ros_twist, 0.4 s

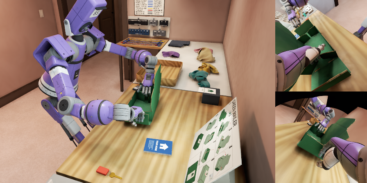R 554 -235 76, 11 28 -95, 6 96 29, 16, tips 15 32 124, 21 62 125, 4 63 125, -12 63 122. L 500 143 61, 0 23 -97, -8 97 23, 0, tips 64 -96 80, 23 -80 105, 5 -84 111, -13 -77 105. Base. Camera 843 -1032 701, -29 84 -46, 94 33 -1

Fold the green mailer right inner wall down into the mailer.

right_twist: {linear: {x: 0.004, y: -0.003, z: -0.030}, angular: {x: -0.02, y: 0.01, z: -0.04}}
right_gripper: {position: 0.016}
right_thumb: {thumb_x: 0.000, thumb_y: 0.000, thumb_z: 0.000}
right_index: {index_x: 0.000, index_y: 0.000, index_z: 0.000}
right_middle: {middle_x: 0.000, middle_y: 0.000, middle_z: 0.000}
right_ring: {ring_x: 0.000, ring_y: 0.000, ring_z: 0.000}
left_twist: {linear: {x: 0.000, y: 0.000, z: 0.000}, angular: {x: 0.00, y: 0.00, z: 0.00}}
left_gripper: {position: 0.000}
left_thumb: {thumb_x: 0.000, thumb_y: 0.000, thumb_z: 0.000}
left_index: {index_x: 0.000, index_y: 0.000, index_z: 0.000}
left_middle: {middle_x: 0.000, middle_y: 0.000, middle_z: 0.000}
left_ring: {ring_x: 0.001, ring_y: -0.002, ring_z: -0.001}
cmd_vel: {linear: {x: 0.000, y: 0.000}, angular: {z: 0.000}}
